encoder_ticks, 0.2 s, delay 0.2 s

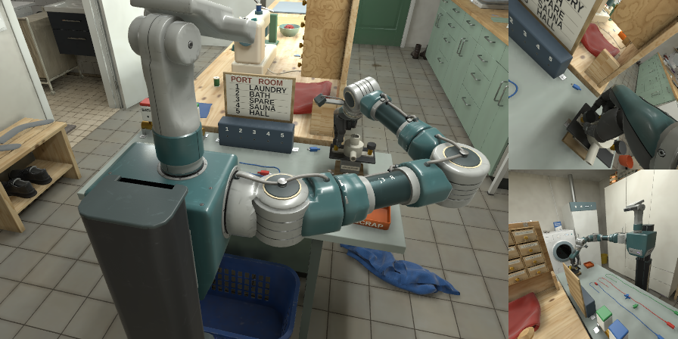R joints 93 66 -87 100 76 -62 27, 593 -269 1007, 0 0 -100, 98 20 1, 13, tips 16 27 124, 15 68 125, 7 44 65, -10 41 58, -22 40 53. Torso joints 661. Base. Camera -380 -223 1558, 80 18 -58, 22 -97 0
3107,2795,1061,3190,2916,1346,2351,13,16,27,124,15,68,125,7,44,65,-10,41,58,-22,40,53,661,0,0,2048

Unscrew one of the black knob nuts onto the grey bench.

3114,2683,1057,3215,2695,1020,2974,13,16,27,124,15,66,125,6,44,74,-9,40,65,-21,39,60,658,0,0,2048
